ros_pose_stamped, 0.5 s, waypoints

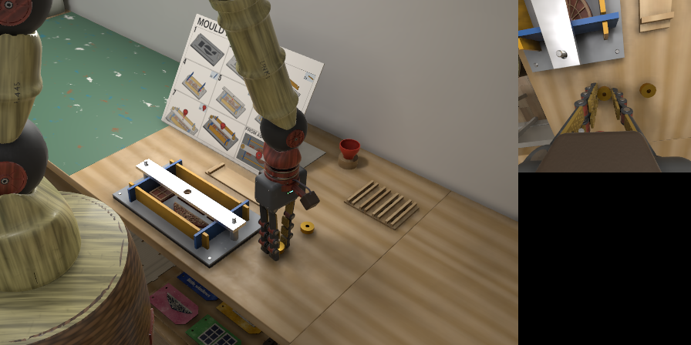R 446 180 23, -1 0 -100, 82 58 -1, 27. Base. Camera 319 -649 834, 8 79 -60, 100 -10 1
pose: {position: {x: 0.4456, y: 0.1803, z: 0.0231}, orientation: {x: -0.459, y: -0.888, z: 0.001, w: 0.003}}
gripper: {position: 0.0275}
base: {forward: 0.0000, left: 0.0000, turn_left: 0.000}

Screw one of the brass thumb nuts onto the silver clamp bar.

pose: {position: {x: 0.4130, y: 0.1938, z: 0.1130}, orientation: {x: -0.250, y: -0.968, z: 0.001, w: 0.003}}
gripper: {position: 0.0184}
base: {forward: 0.0001, left: 0.0000, turn_left: 0.000}
